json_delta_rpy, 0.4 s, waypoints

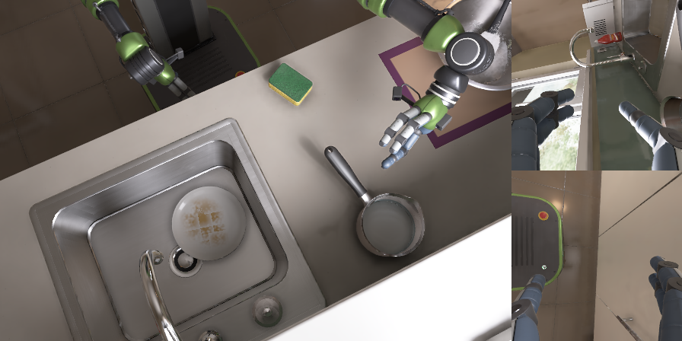R 297 -130 705, 28 36 -89, 95 5 32, 126, tips 0 -75 146, 12 74 147, -12 74 147. L 823 108 1125, 25 -97 2, 28 5 -96, 56, tips 0 37 146, 12 -36 146, -12 -36 146. Camera 899 -234 1933, -21 12 -97, 51 86 0

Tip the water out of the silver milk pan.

{"right": {"position": {"x": 0.7, "y": 0.1, "z": -81.2}, "index": {"index_x": 0.0, "index_y": -0.1, "index_z": 0.0}, "middle": {"middle_x": 0.0, "middle_y": -0.1, "middle_z": 0.0}}, "left": {"position": {"x": -0.4, "y": 0.2, "z": -81.6}, "thumb": {"thumb_x": 0.0, "thumb_y": 0.3, "thumb_z": 0.0}, "index": {"index_x": 0.0, "index_y": 0.4, "index_z": 0.4}, "middle": {"middle_x": 0.0, "middle_y": 0.4, "middle_z": 0.4}}}
